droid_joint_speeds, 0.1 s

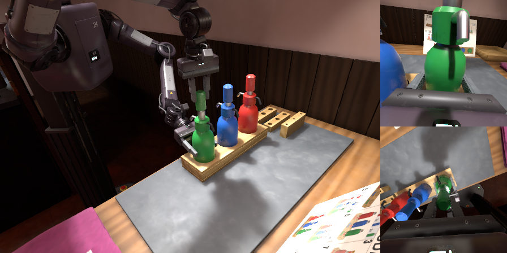R joints 129 29 -128 93 -71 32 32, 527 -181 301, 0 0 -100, -89 -45 0, 32. L joints 60 10 -118 77 34 -20 -109, 532 -187 103, 63 -74 -21, -76 -65 0, 80. Torso joints 785. Base. Camera 582 -803 585, -13 84 -53, 99 10 -8

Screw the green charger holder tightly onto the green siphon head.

[-0.04, 0.01, 0.00, 0.01, 0.03, -0.05, 0.02, 0.80, 0.00, 0.00, 0.00, 0.00, 0.00, 0.00, 0.00, 0.44, 0.000, 0.000, 0.000, 0.00]
